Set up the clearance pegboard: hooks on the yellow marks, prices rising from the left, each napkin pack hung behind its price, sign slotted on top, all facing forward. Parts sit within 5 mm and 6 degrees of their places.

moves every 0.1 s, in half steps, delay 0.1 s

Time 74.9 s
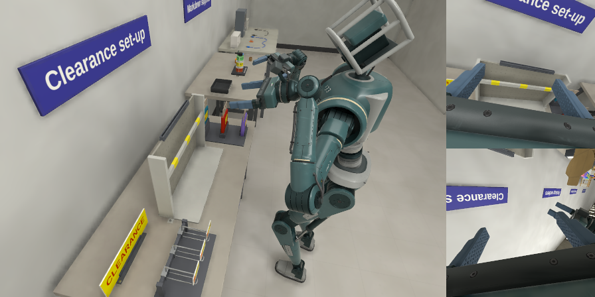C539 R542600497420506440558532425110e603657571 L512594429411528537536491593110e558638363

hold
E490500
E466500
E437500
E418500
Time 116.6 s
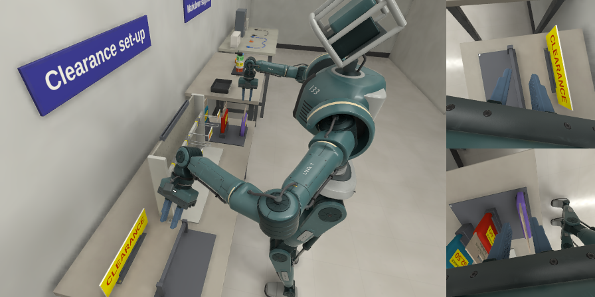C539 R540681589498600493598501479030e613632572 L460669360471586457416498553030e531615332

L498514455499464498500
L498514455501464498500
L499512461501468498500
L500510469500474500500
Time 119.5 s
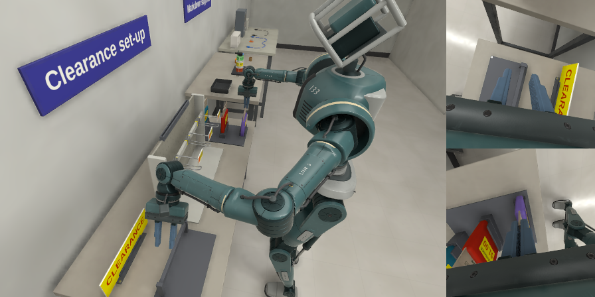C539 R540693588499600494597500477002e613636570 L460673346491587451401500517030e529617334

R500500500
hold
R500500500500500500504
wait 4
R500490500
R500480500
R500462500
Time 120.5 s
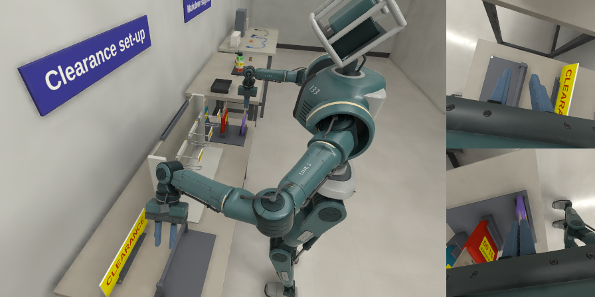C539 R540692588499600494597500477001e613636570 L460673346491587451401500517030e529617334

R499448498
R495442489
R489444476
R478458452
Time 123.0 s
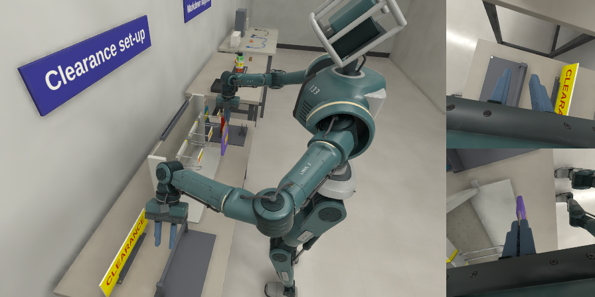C539 R508674518499600494597500478001e573635559 L460673346491587451401500517030e529617334

R480498504
R470498504501500502500
R464500506
R462502506
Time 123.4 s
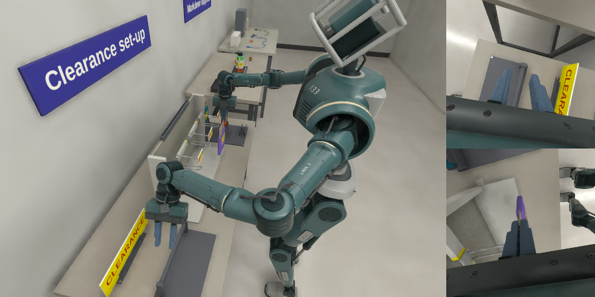C539 R503674519498600494597501478001e570635557 L460673346491587451401500517030e529617334

R464504506
R465504508
R465504508
R465502508
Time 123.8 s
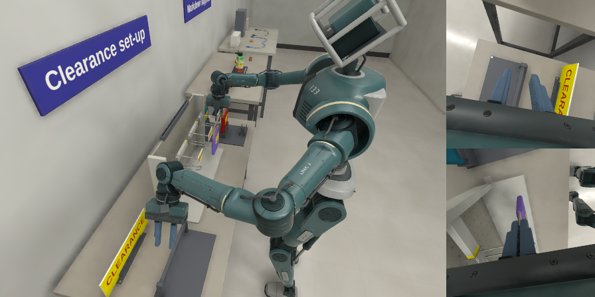C539 R495675521498600495597501478001e566634554 L460673346491587451401500517030e529617334

R467502507
R473502506
R478504504
R488502501
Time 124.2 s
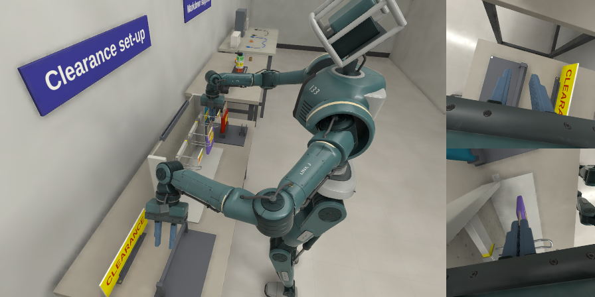C539 R489675522498600495597501478001e561632551 L460673346491587451401500517030e529617334

hold
hold
R500500500
R500502500500500500522
hold
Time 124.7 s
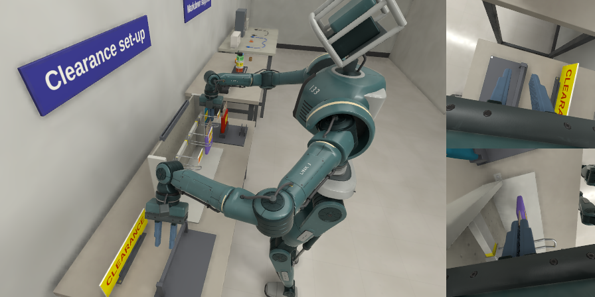C539 R488676522498600495597501478001e560632550 L460673346491587451401500517030e529617334

hold
hold
hold
hold
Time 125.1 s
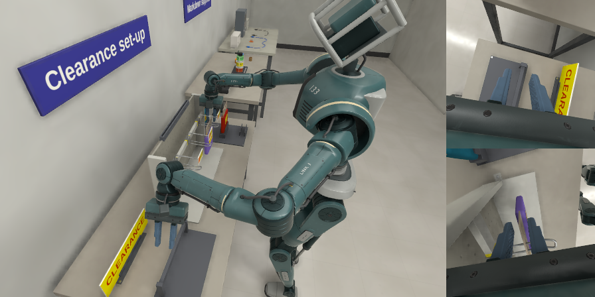C539 R488676522498600495597501478023e560632550 L460673346491587451401500517030e529617334

R500498500
R500490500
R500480500
R501472502
R501464502
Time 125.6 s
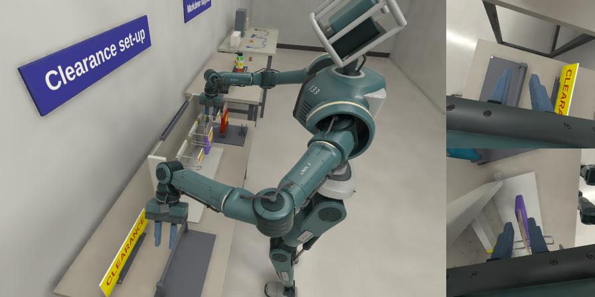C539 R488673522498600495597501478023e560631550 L460673346491587451401500517030e529617334

R502458499
R506454498500500500506
R511444501e500468515
R519438507498500501500e508454527
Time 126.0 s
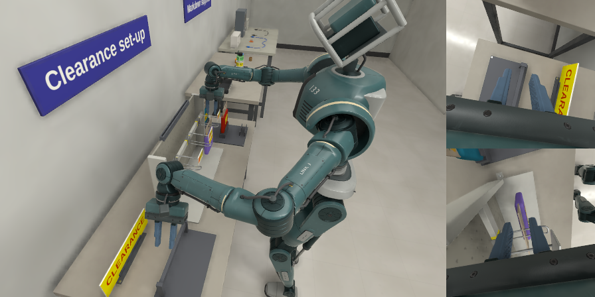C539 R489664522498600495597501478029e559628551 L460673346491587451401500517030e529617334

R531448520494498500500e525458539
R543466536490498501500
R554482551486498502500
R564490563484498502500
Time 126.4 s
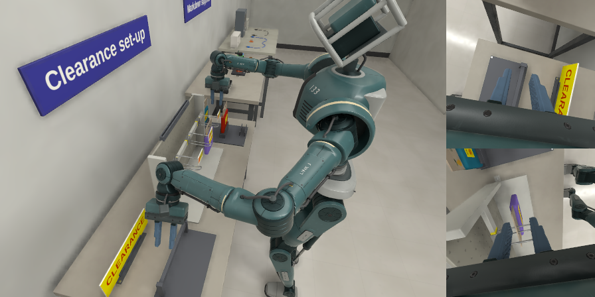C539 R496654528497599489598501479029e564620559 L460673346491587451401500517030e529617334

R567494568482498503500
R569494568482498503500
R569494568482498501500
R569494568482498501500
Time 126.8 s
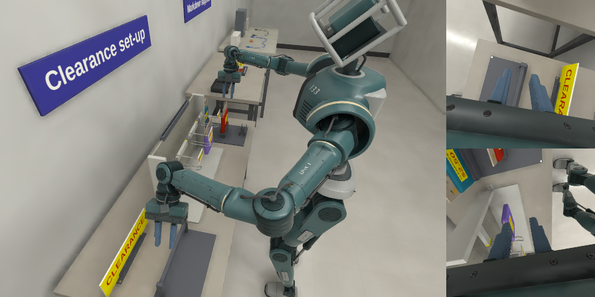C539 R511652542494597477598501480029e583620570 L460673346491587451401500517030e529617334

R567494566482498503500
R564494565482498503500
R557494557484498502500
R544496546488498501500
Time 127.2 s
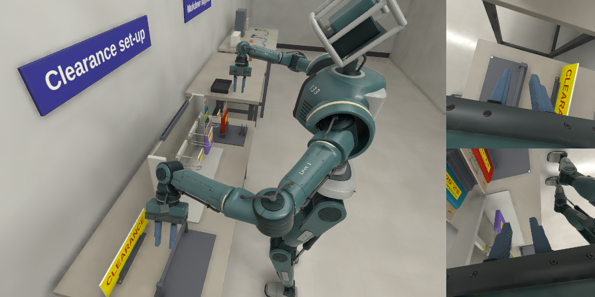C539 R525651557493593464598500481029e601617575 L460673346491587451401500517030e529617334

R530498531492498500500
R518498518
R508498508
R503500503500500500500
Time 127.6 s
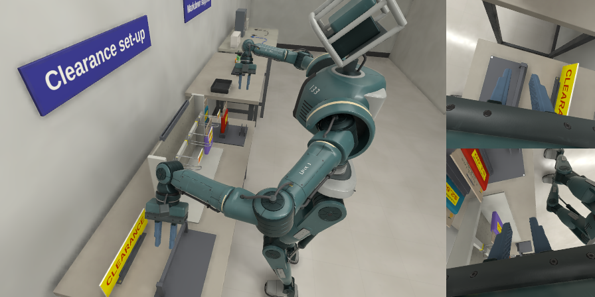C539 R531650563492591459598500482029e609615576 L460673346491587451401500517030e529617334

hold
hold
B501500500
B510500498
B525500494
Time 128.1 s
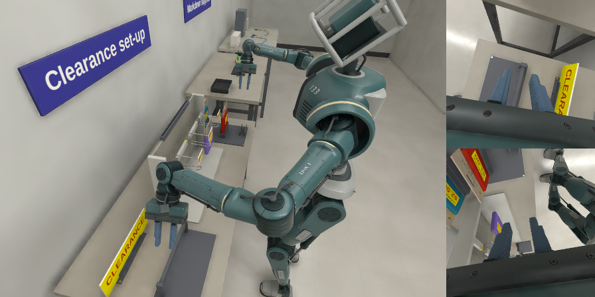C539 R531650563492591459598500482029e609615577 L460673346491587451401500517030e528617334

B540500490
B548500488
B548499488
B539499490
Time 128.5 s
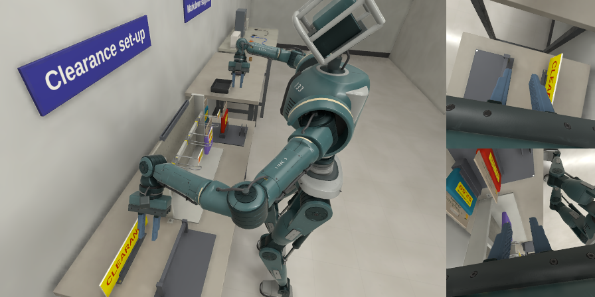C539 R520651569491591459598500480029e598615580 L443673354490587451402500520030e512617340

B523500494
hold
hold
hold
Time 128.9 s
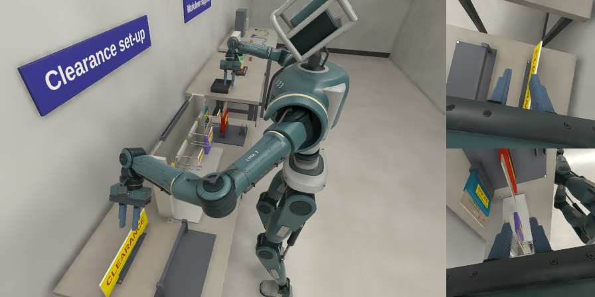C539 R511651574491591459598500478029e590615584 L430674361489587451402500521030e498617345

hold
hold
hold
hold
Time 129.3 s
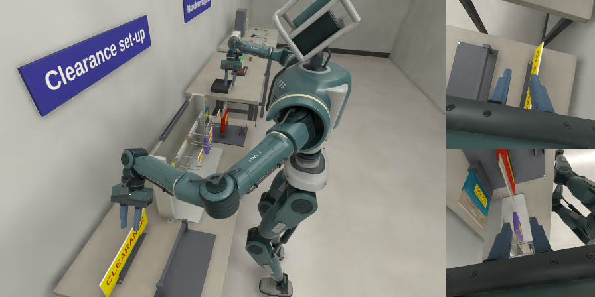C539 R512651574490591459598500478029e590615584 L431673360489587451402500521030e499617345

R499508503
R498518507
R496534512
R493548517
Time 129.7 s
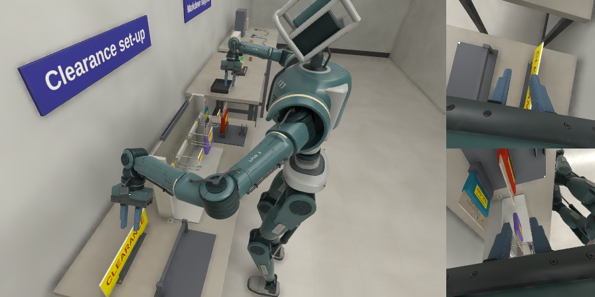C539 R511652574490591459598500478029e590615584 L431673360489587451402500521030e499617345

R490564522
R487574525
R489572525
R492558520
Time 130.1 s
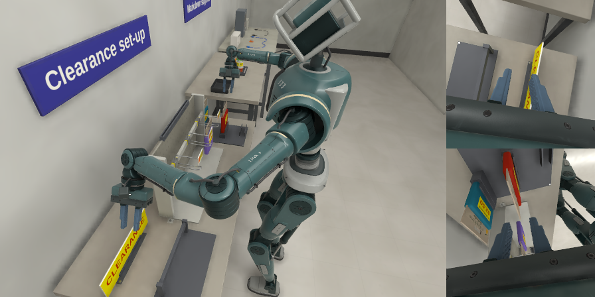C539 R510665579491591459598500478029e588619583 L431673360489587451402500521030e499617345

R496540514
R496524508
hold
hold
